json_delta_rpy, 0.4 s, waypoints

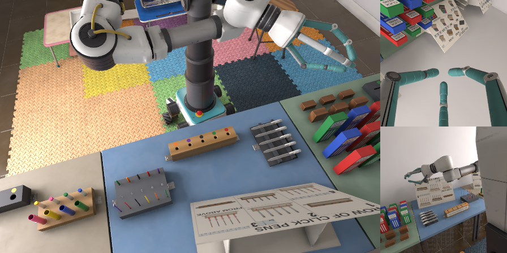R 589 106 1142, 75 59 -29, 19 23 95, 21, tips 0 -17 200, 15 9 199, -15 9 199. Camera 827 -406 1556, -50 20 -84, 43 90 -4

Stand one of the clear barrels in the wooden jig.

{"arm": {"position": {"x": -12.8, "y": -53.9, "z": -96.0}, "rotation": {"roll": -13.7, "pitch": 15.3, "yaw": -22.6}, "thumb": {"thumb_x": 0.0, "thumb_y": -0.2, "thumb_z": 0.0}, "index": {"index_x": 0.2, "index_y": 0.1, "index_z": 0.1}, "middle": {"middle_x": -0.2, "middle_y": 0.2, "middle_z": 0.1}}}
